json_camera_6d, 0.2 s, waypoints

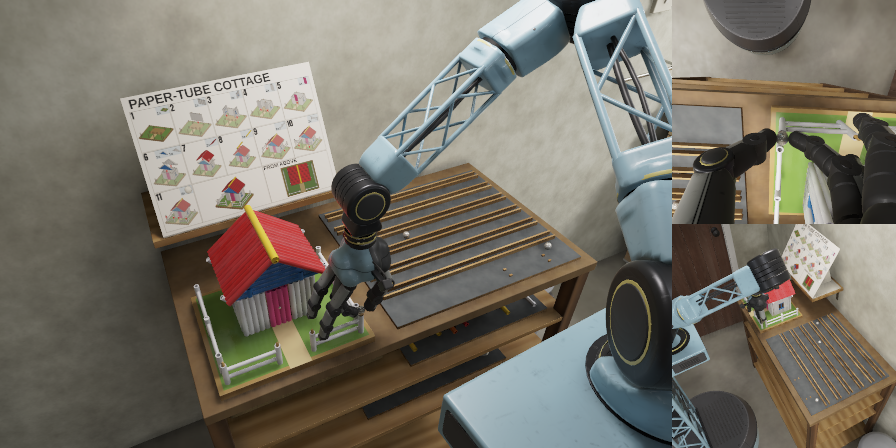R 50 168 1022, 3 79 61, -91 27 -31, 14, tips 0 -21 176, 30 95 176, 0 16 178, -30 95 176. Base. Camera 870, -3 -79 -62
{"arm": {"position": [0.050, 0.168, 1.022], "rotation": [0.410, 0.548, -0.729, -0.912, 0.273, -0.308], "gripper": 0.014, "thumb": [0.000, -0.021, 0.176], "index": [0.030, 0.095, 0.176], "middle": [0.000, 0.016, 0.178], "ring": [-0.030, 0.095, 0.176]}, "base": [0.000, 0.000, 0.000]}

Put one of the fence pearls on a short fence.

{"arm": {"position": [0.050, 0.166, 1.020], "rotation": [0.410, 0.547, -0.730, -0.912, 0.273, -0.308], "gripper": 0.023, "thumb": [0.000, -0.027, 0.176], "index": [0.030, 0.101, 0.173], "middle": [0.000, 0.022, 0.178], "ring": [-0.030, 0.101, 0.173]}, "base": [0.000, 0.000, 0.000]}
